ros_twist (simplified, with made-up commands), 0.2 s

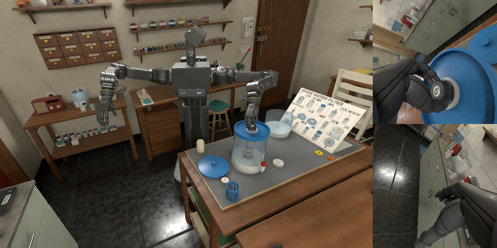R 611 -355 1133, 1 0 -100, 100 0 1, 81, tips 13 -10 103, 18 89 104, 3 90 105, -11 90 102, -24 88 86. L 489 361 1030, 13 25 -96, -88 48 1, 36, tips 13 -14 105, 20 -62 105, 5 -62 105, -9 -36 47, -18 -35 43. Base. Camera 1363 163 1570, -84 -15 -52, -13 99 -7

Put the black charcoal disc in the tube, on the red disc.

right_twist: {linear: {x: 0.000, y: 0.000, z: 0.000}, angular: {x: 0.00, y: 0.00, z: 0.00}}
right_gripper: {position: 0.081}
right_thumb: {thumb_x: 0.000, thumb_y: 0.000, thumb_z: 0.000}
right_index: {index_x: 0.000, index_y: 0.000, index_z: 0.000}
right_middle: {middle_x: 0.000, middle_y: 0.000, middle_z: 0.000}
right_ring: {ring_x: 0.000, ring_y: 0.000, ring_z: 0.000}
right_little: {little_x: 0.000, little_y: 0.000, little_z: 0.000}
left_twist: {linear: {x: 0.002, y: 0.002, z: 0.003}, angular: {x: 0.00, y: 0.00, z: 0.00}}
left_gripper: {position: 0.022}
left_thumb: {thumb_x: -0.001, thumb_y: 0.055, thumb_z: 0.010}
left_index: {index_x: 0.004, index_y: -0.027, index_z: 0.005}
left_middle: {middle_x: 0.000, middle_y: -0.030, middle_z: 0.008}
left_ring: {ring_x: 0.000, ring_y: 0.000, ring_z: 0.000}
left_little: {little_x: 0.000, little_y: 0.000, little_z: 0.000}
cmd_vel: {linear: {x: 0.000, y: 0.000}, angular: {z: 0.00}}
